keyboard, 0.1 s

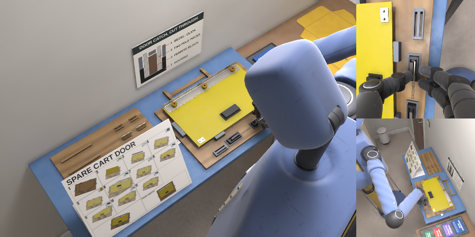R 355 1348 968, -11 98 16, 59 20 -78, 11, tips 0 -18 176, 15 16 178, -15 16 178. Base. Camera 1402, 0 81 58, 100 -1 0

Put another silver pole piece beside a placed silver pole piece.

> a3 r5 w1 k3 l2 x1
